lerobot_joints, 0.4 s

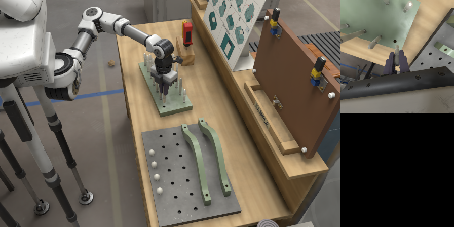R joints -70 102 86 122 78 87 90, 643 58 136, 0 0 -100, 62 -79 0, 11. Torso joints 632. Camera 448 -966 1079, 15 68 -72, 98 -21 0
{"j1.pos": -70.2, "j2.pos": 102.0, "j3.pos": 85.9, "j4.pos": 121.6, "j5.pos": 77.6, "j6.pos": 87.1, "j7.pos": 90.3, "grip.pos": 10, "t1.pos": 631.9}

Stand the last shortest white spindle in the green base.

{"j1.pos": -71.1, "j2.pos": 101.3, "j3.pos": 87.1, "j4.pos": 121.5, "j5.pos": 79.1, "j6.pos": 86.5, "j7.pos": 91.4, "grip.pos": 0, "t1.pos": 631.9}
